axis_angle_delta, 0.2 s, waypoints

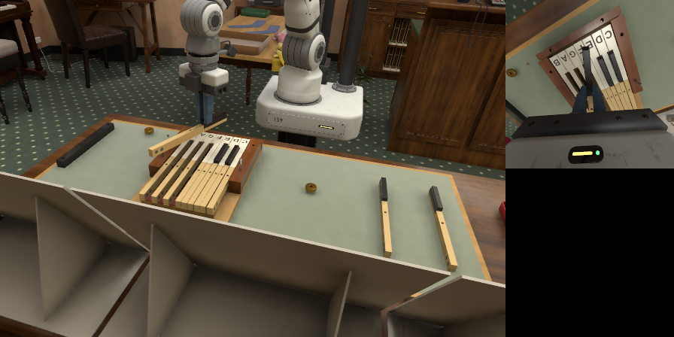R 489 -171 148, 2 1 -100, 36 93 1, 10. Base. Camera 1230 125 529, -81 -19 -55, -25 97 4

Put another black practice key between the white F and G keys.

position: 2.9 0.3 -1.4; rotation: -0.05 -0.06 1.00 15.0; gripper: 0.0
